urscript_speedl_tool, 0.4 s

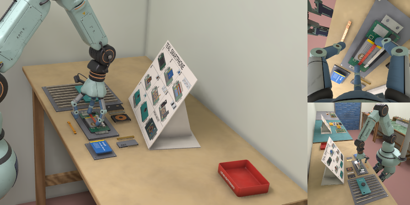R -184 866 1710, -18 98 -8, 90 19 40, 86, tips 0 -44 146, 50 22 147, -49 22 147. Base. Camera 907, 3 42 91, 100 -7 0

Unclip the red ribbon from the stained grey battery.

speedl(in_tool([0.000, -0.007, -0.031, 0.00, 0.00, 0.00]), a=5)
rq_move(127)
set_thumb([0.000, 0.000, 0.000])
set_index([0.000, 0.000, 0.000])
set_middle([0.000, 0.000, 0.000])
set_base([0.000, 0.000, 0.000])
